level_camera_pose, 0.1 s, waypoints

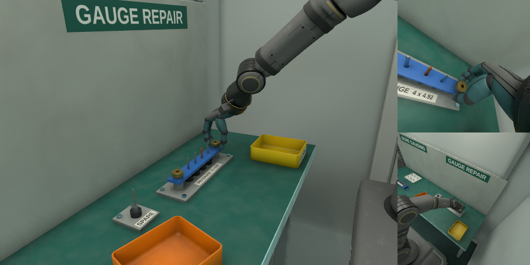R 37 292 703, 0 100 -2, -64 1 77, 30, tips 13 18 104, 20 61 105, 5 61 105. Base. Camera 1142, -1 35 94, 100 3 0
R509573426500600498436501577030t500500500i500500500m500500500 B500500500

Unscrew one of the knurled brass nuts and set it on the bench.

R509572426500600500480500598031i500499500m500499500
